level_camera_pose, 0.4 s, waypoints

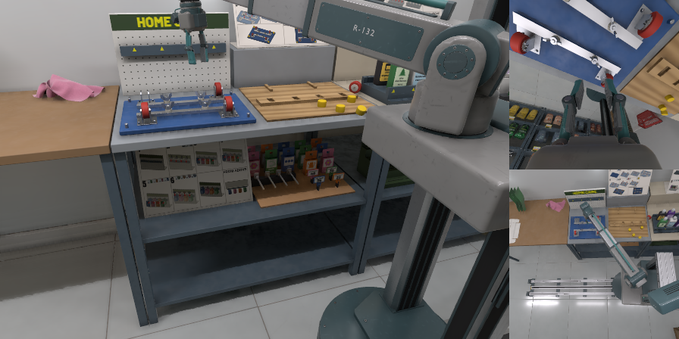R -174 210 1090, 9 99 -6, 69 -2 73, 36. Base. Camera 1202, 1 49 87, 100 -1 0
R456552522509599494569498573036 B500500500

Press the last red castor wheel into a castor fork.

R487552542515598491597488522036 B499500500
